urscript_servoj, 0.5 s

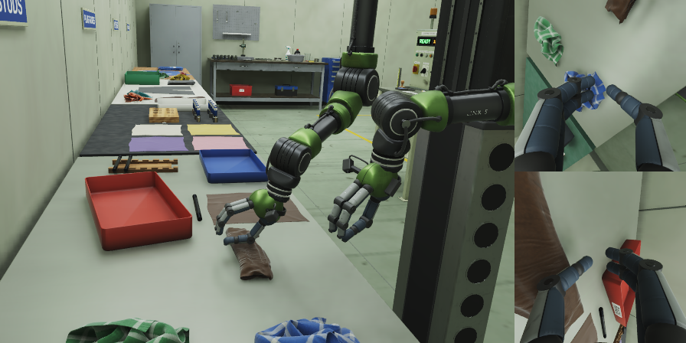R joints -41 -7 79 -12 -60 46, 462 -20 875, 83 0 -55, 55 0 83, 19, tips 0 -20 146, 12 16 147, -12 16 146. L joints -8 -42 125 10 -83 31, 271 205 971, 58 13 -81, -71 -41 -57, 17, tips 0 17 146, 12 -16 146, -12 -16 147. Torso joints 832. Base. Camera 609 937 1316, -21 -93 -29, -98 21 4
servoj([-0.7111, -0.1169, 1.3811, -0.2173, -1.0523, 0.8036]) # right
rq_move(217) # right
set_thumb([0.000, -0.020, 0.146]) # right
set_index([0.012, 0.016, 0.147]) # right
set_middle([-0.012, 0.016, 0.146]) # right
servoj([-0.1402, -0.7348, 2.1868, 0.1661, -1.4429, 0.5347]) # left
rq_move(222) # left
set_thumb([0.000, 0.017, 0.146]) # left
set_index([0.012, -0.016, 0.146]) # left
set_middle([-0.012, -0.016, 0.147]) # left
set_torso([0.832])
set_base([0.000, 0.000, 0.0000])

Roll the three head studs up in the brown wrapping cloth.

servoj([-0.6798, -0.1125, 1.4541, -0.1227, -1.2031, 0.7223]) # right
rq_move(222) # right
set_thumb([0.000, -0.018, 0.146]) # right
set_index([0.012, 0.017, 0.147]) # right
servoj([-0.1400, -0.7343, 2.1858, 0.1661, -1.4426, 0.5345]) # left
rq_move(221) # left
set_index([0.012, -0.017, 0.147]) # left
